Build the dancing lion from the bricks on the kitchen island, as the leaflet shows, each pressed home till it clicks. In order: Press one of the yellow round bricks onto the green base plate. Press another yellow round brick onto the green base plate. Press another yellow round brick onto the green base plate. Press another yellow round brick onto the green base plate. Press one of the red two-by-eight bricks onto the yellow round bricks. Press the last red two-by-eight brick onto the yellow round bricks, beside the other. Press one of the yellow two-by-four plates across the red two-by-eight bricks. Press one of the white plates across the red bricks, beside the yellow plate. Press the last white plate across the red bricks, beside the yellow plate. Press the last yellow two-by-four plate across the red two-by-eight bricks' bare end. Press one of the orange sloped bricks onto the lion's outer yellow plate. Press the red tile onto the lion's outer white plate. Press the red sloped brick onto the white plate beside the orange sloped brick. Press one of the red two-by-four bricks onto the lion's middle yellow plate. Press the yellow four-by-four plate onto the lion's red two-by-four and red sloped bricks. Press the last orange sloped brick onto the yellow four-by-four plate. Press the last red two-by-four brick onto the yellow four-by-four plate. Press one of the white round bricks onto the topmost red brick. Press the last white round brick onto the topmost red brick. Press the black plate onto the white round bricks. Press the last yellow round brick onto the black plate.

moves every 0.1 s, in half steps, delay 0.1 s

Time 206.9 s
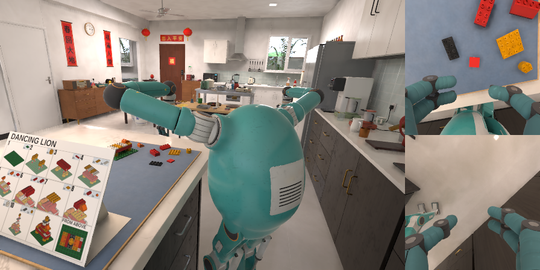C518 R652593628500600500589500546045t500468646i512530646m488531647e662534554 L461585510500600500555500584042t500530629i512471630m488471630e423528446

L503558500
L501568502
L501576502e495522512
L504564502
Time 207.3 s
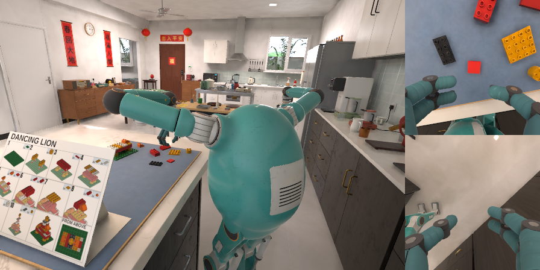C518 R652593628500600500589500546045t500468646i512530646m488531647e662534554 L462598510500600500555500584042t500530629i512471630m488471630e422533447

L504540502501502502500
L501520502
hold
hold
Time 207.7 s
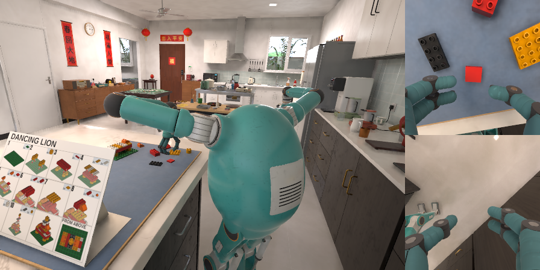C518 R652593628500600500589500546045t500468646i512530646m488531647e662534554 L462609511500600500556500583042t500530629i512471630m488471630e421536450

hold
L500508500
L501518502
L501532502
L501540502
